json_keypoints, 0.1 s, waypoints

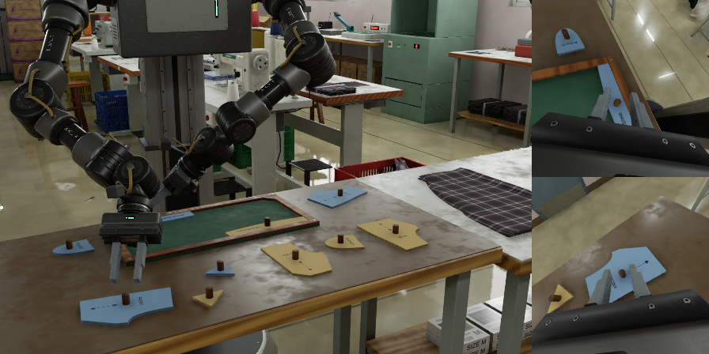R 687 -273 56, 70 -27 -66, -37 -93 0, 32. L 321 -154 64, -31 -67 -67, -91 42 1, 32. Camera 1723 -382 563, -89 33 -30, 35 94 -1
{"right": {"points": [602.3, -240.6, 135.1, 696.0, -249.4, 56.2, 677.2, -297.4, 56.1]}, "left": {"points": [358.2, -73.9, 144.8, 296.9, -143.4, 64.3, 344.2, -165.1, 63.8]}}

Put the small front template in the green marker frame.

{"right": {"points": [601.8, -241.4, 135.4, 695.6, -249.2, 56.6, 677.3, -297.4, 56.5]}, "left": {"points": [362.6, -55.5, 152.7, 314.2, -134.4, 72.1, 364.5, -147.8, 71.7]}}
